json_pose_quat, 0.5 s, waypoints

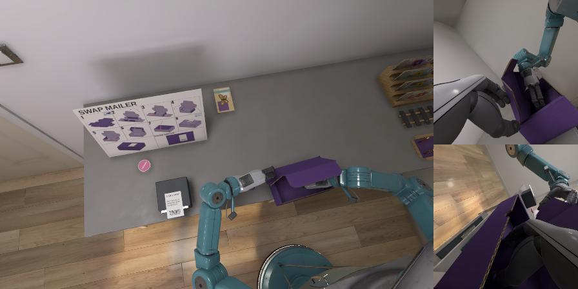R 499 -35 818, 35 -3 -94, 15 99 3, 63, tips 13 9 124, 20 88 125, 4 86 125. L 535 136 923, 8 -61 -79, -11 78 -62, 38, tips 15 -19 124, 20 -71 125, 4 -74 125. Base. Camera 386 373 1812, 34 -11 -93, -31 -95 0
{"right": {"position": [0.499, -0.035, 0.818], "rotation": [0.178, 0.078, 0.981, 0.001], "gripper": 0.063, "thumb": [0.013, 0.009, 0.124], "index": [0.020, 0.088, 0.125], "middle": [0.004, 0.086, 0.125]}, "left": {"position": [0.535, 0.136, 0.923], "rotation": [0.021, -0.065, 0.943, -0.326], "gripper": 0.038, "thumb": [0.015, -0.019, 0.124], "index": [0.020, -0.071, 0.125], "middle": [0.004, -0.074, 0.125]}, "base": [0.000, 0.000, 0.000]}

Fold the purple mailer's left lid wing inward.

{"right": {"position": [0.500, -0.039, 0.805], "rotation": [0.173, 0.079, 0.982, -0.013], "gripper": 0.062, "thumb": [0.016, 0.009, 0.124], "index": [0.022, 0.085, 0.126]}, "left": {"position": [0.523, 0.098, 0.921], "rotation": [-0.009, 0.013, 0.945, -0.327], "gripper": 0.043, "index": [0.023, -0.080, 0.126]}}
